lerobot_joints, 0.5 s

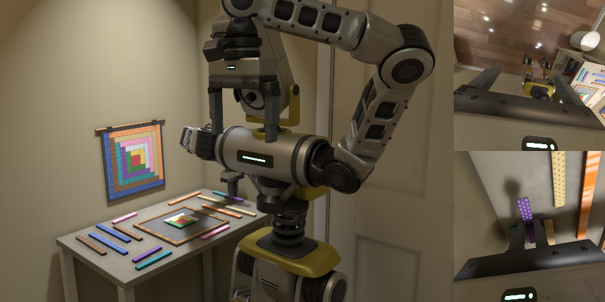R joints 103 117 99 57 -96 -69 95, -366 -529 37, 0 0 -100, 100 3 0, 19. L joints 159 31 -124 86 -36 105 -137, 359 184 510, 0 0 -100, 0 -100 0, 110. Torso joints 471. Base. Camera 851 624 628, -70 -68 -22, -69 72 -3
{"right_j1.pos": 103.5, "right_j2.pos": 117.3, "right_j3.pos": 98.7, "right_j4.pos": 56.6, "right_j5.pos": -96.5, "right_j6.pos": -69.2, "right_j7.pos": 95.0, "right_grip.pos": 17, "left_j1.pos": 159.5, "left_j2.pos": 31.4, "left_j3.pos": -124.3, "left_j4.pos": 85.6, "left_j5.pos": -35.9, "left_j6.pos": 105.5, "left_j7.pos": -136.5, "left_grip.pos": 100, "t1.pos": 470.7, "forward.pos": 0.0, "left.pos": 0.0, "turn_left.pos": 0.0}

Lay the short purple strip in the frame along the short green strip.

{"right_j1.pos": 102.9, "right_j2.pos": 92.2, "right_j3.pos": 100.4, "right_j4.pos": 97.1, "right_j5.pos": -81.9, "right_j6.pos": -63.0, "right_j7.pos": 43.8, "right_grip.pos": 0, "left_j1.pos": 159.5, "left_j2.pos": 31.5, "left_j3.pos": -124.3, "left_j4.pos": 85.6, "left_j5.pos": -35.9, "left_j6.pos": 105.5, "left_j7.pos": -136.5, "left_grip.pos": 100, "t1.pos": 470.8, "forward.pos": 0.0, "left.pos": 0.0, "turn_left.pos": 0.0}
